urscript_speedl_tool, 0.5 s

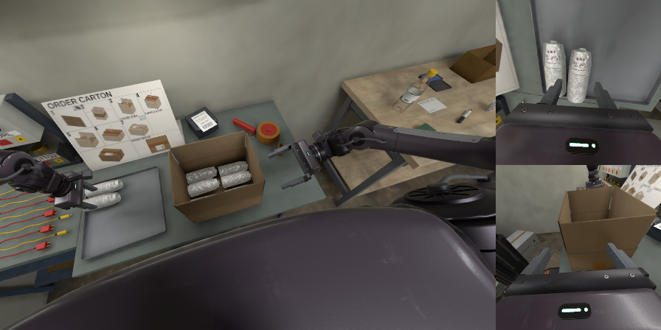R 101 525 280, -90 34 -27, -29 0 96, 110. L -577 637 223, -2 100 8, 32 8 -94, 62. Base. Head -17 60. Camera 714, 0 87 50, 100 0 0

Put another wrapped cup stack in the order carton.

speedl(in_tool([0.000, 0.001, 0.000, 0.00, 0.00, 0.00]), a=5) # right
rq_move(0) # right
speedl(in_tool([0.001, 0.006, 0.059, -0.01, 0.00, -0.01]), a=5) # left
rq_move(111) # left
set_base([0.000, 0.000, 0.000])
set_head([0.00, 0.00])
